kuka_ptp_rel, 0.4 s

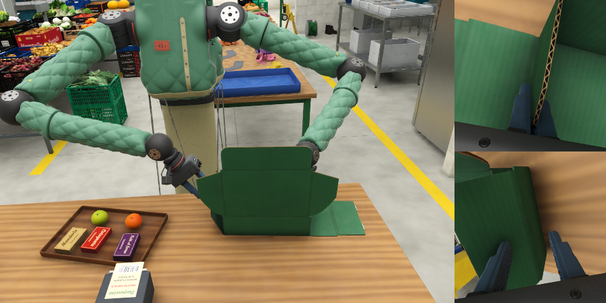R joints 72 30 -98 107 -106 41 -98, 673 117 116, 6 60 -80, -7 -79 -61, 46. L joints 36 65 -61 105 50 -57 39, 722 449 18, 38 -3 -92, -9 -100 0, 3. Torso joints 801. Base. Camera 1626 213 778, -88 -1 -48, 2 100 -6

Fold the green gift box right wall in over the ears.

R: PTP_REL {A1 -0.22, A2 -8.39, A3 -1.20, A4 -6.37, A5 -2.71, A6 3.52, A7 3.84}
R: GRIP(69.0)
L: GRIP(0.0)
